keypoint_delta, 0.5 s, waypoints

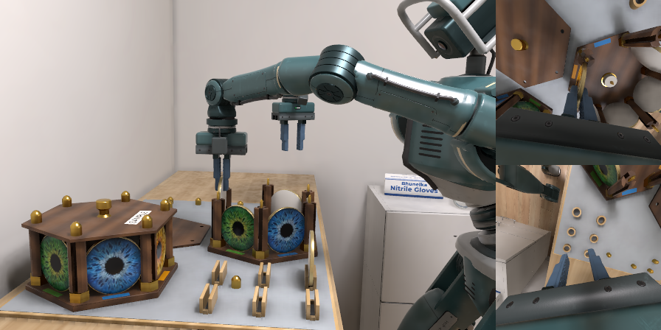R 126 168 1333, 1 100 0, -91 0 -41, 36. L -56 228 1080, 0 100 0, 100 0 -10, 6. Base. Camera 373, 0 17 99, 100 -1 0

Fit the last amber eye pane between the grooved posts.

R500500499500499502500500502 L501542499493501502504500501 B500500500
